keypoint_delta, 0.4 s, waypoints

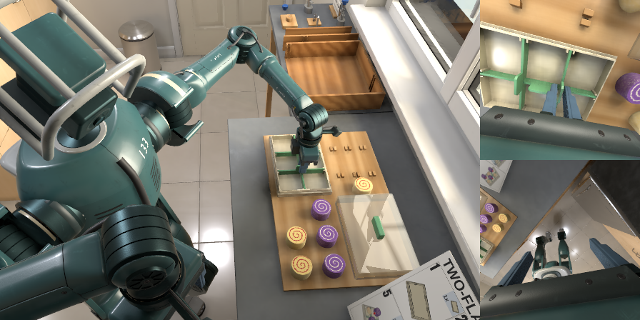R -93 525 159, 0 100 0, -52 0 -86, 110. L 191 899 716, -1 100 0, 6 0 -100, 13. Base. Camera 947, 0 77 64, 100 0 0

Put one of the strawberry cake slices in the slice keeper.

R500500500 L519463492504500500498500500 B500500500
